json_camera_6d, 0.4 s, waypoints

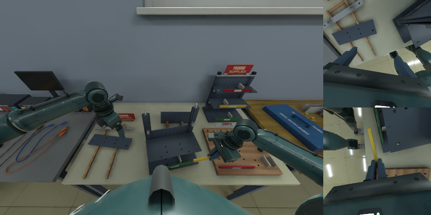R 231 229 505, -28 73 63, -18 -68 71, 6. L -219 106 505, 0 74 67, 79 41 -45, 110. Base. Head 0 42. Camera 641, 0 -74 -67
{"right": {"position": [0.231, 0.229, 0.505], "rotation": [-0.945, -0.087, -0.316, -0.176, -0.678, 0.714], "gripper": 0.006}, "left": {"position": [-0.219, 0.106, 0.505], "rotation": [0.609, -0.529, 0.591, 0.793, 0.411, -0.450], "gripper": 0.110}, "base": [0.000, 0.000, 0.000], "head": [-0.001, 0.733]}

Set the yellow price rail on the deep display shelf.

{"right": {"position": [0.099, 0.217, 0.485], "rotation": [-0.943, -0.060, -0.327, -0.198, -0.687, 0.699], "gripper": 0.000}, "left": {"position": [-0.219, 0.106, 0.505], "rotation": [0.609, -0.529, 0.591, 0.793, 0.411, -0.450], "gripper": 0.110}, "base": [0.000, 0.000, 0.000], "head": [-0.002, 0.733]}
